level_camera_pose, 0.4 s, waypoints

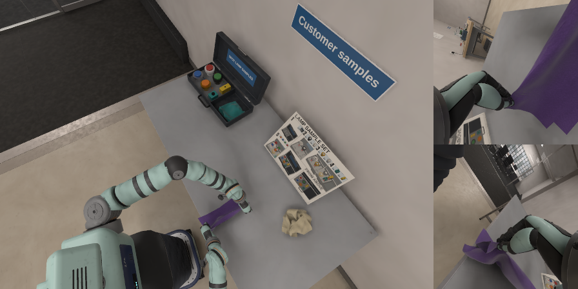R -62 1113 78, 8 97 24, -52 -16 84, 0, tips 12 35 105, 19 42 106, 3 42 105. L 132 1113 190, 22 94 26, -53 -11 84, 0, tips 12 -34 105, 14 -45 106, 3 -45 105. Base. Camera 1207, -1 90 44, 100 2 0
R485778269508597524448484584000t500500500i500500500m500500500 L533778298522594526447489584000t500500500i500500500m500500500 B500500500

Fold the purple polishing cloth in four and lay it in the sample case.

R488783264503595532448475581000t503519492i497487495m500496498 L536783292520593529446486583000t503483493i502514494m501505497
